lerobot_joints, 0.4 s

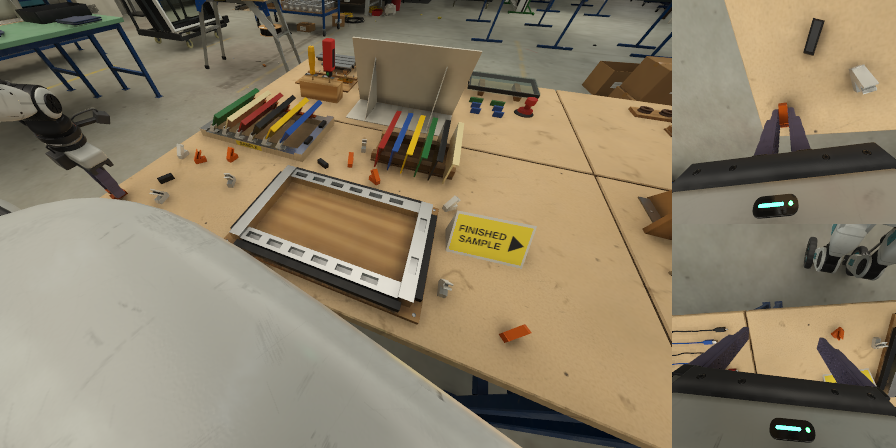R joints 107 73 -92 113 -80 101 -138, 390 -350 168, 0 0 -100, 0 100 0, 128. L joints 42 105 -79 57 111 -59 140, 157 835 28, -3 21 -98, 15 -96 -21, 15. Torso joints 363. Base. Head 35 52. Camera 132 43 475, 51 35 -79, 57 -82 0
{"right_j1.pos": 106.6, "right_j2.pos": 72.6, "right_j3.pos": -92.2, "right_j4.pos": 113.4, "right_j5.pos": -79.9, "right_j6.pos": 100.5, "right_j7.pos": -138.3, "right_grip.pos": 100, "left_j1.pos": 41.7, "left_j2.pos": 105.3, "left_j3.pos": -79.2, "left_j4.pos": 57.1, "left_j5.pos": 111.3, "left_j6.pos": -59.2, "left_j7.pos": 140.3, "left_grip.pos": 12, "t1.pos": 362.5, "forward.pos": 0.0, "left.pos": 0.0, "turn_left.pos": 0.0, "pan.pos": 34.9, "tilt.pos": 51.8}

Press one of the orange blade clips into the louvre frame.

{"right_j1.pos": 106.5, "right_j2.pos": 72.6, "right_j3.pos": -92.2, "right_j4.pos": 113.4, "right_j5.pos": -79.9, "right_j6.pos": 100.5, "right_j7.pos": -138.4, "right_grip.pos": 100, "left_j1.pos": 41.5, "left_j2.pos": 107.8, "left_j3.pos": -74.7, "left_j4.pos": 58.9, "left_j5.pos": 109.3, "left_j6.pos": -63.3, "left_j7.pos": 139.0, "left_grip.pos": 1, "t1.pos": 362.5, "forward.pos": 0.0, "left.pos": 0.0, "turn_left.pos": 0.0, "pan.pos": 34.9, "tilt.pos": 51.8}
